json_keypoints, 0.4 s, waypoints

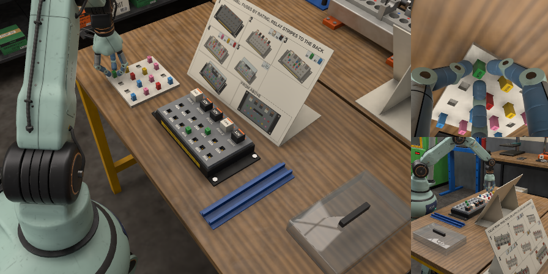R 393 391 36, 0 0 -100, 98 -18 0, 21, tips 0 -18 147, 16 9 147, -16 9 147. Base. Camera -138 -516 861, 48 45 -76, 68 -73 0
{"arm": {"points": [393.4, 390.1, 156.5, 373.0, 394.4, 36.5, 413.8, 386.9, 36.5], "thumb": [0.0, -18.5, 146.6], "index": [16.4, 9.4, 147.2], "middle": [-16.3, 9.5, 146.7]}, "base": [0.0, 0.0, 0.000]}

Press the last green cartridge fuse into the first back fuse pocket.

{"arm": {"points": [393.2, 389.9, 154.0, 383.5, 392.4, 34.0, 403.2, 388.8, 34.0], "thumb": [0.0, -11.7, 146.6], "index": [9.7, 5.4, 146.1], "middle": [-10.9, 5.7, 146.7]}}
